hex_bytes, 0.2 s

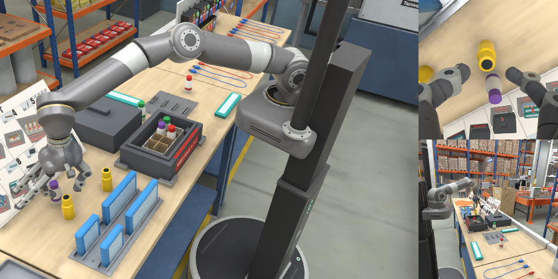R -330 842 781, -4 100 -2, -86 -4 -50, 48, tips 0 -37 176, 30 124 157, 0 34 178, -30 124 157. Base. Camera 965, 7 61 79, 99 -12 0

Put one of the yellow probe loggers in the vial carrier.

8057FE86B800800800B9B8008598018008008008007B9802800800800800800800
